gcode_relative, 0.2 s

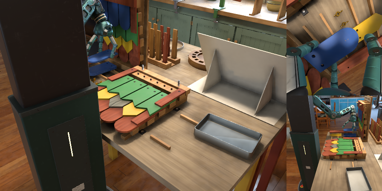R 296 -402 114, -7 21 -98, 82 57 6, 112, tips 0 -57 152, 80 46 149, -39 22 152. Base. Camera -799 214 633, 66 -54 -53, -63 -78 1

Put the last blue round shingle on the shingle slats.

G91 G1 X15.1 Y1.7 Z-31.5 A0.1 B0.4 C-2.8 S97.6
